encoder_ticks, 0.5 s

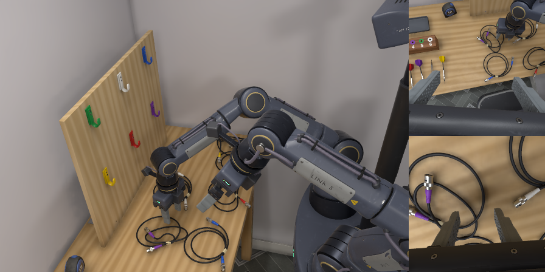R joints -18 63 15 60 -33 71 59, 570 29 52, 0 0 -100, -30 -95 0, 52. L joints -33 -17 -9 94 -22 78 0, 368 237 404, 50 -16 -85, -31 -95 0, 110. Torso joints 431. Camera 224 837 1013, 21 -77 -60, -97 -23 -5
1843,2767,2222,2730,1667,2856,2715,52,1672,1851,1945,3119,1793,2940,2050,110,431

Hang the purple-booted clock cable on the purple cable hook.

1853,2806,2207,2744,1658,2800,2722,52,1672,1851,1945,3119,1793,2940,2050,110,431
